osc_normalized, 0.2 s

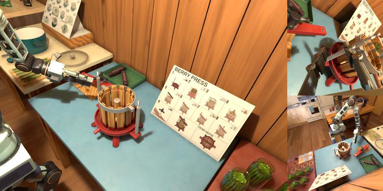R 476 130 184, 70 -59 -41, 0 -57 82, 45. Base. Camera 79 -570 787, 58 48 -66, 68 -73 7

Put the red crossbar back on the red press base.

[0.101, 0.073, 0.005, 0.418, -0.047, -0.175, 0.33, 0.000, 0.000, 0.000]
